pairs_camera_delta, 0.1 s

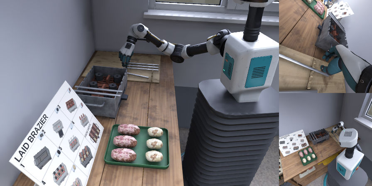R -84 -186 1428, -18 80 57, -35 49 -80, 23, tips 15 28 125, 23 66 126, 6 65 125, -10 40 66, -21 39 60. Base. Camera 1561, 3 -82 -57

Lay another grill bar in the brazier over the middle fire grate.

position x=+28 y=+23 z=+29 rotation rx=-3.0 ry=-4.5 rz=-0.7 grip=-1 thumb thumb_x=+0 thumb_y=+1 thumb_z=+0 index index_x=+0 index_y=+0 index_z=+0 ring ring_x=+0 ring_y=+0 ring_z=+0 little little_x=+0 little_y=+0 little_z=+0 | base forward=+0 left=+0 turn_left=+0.0
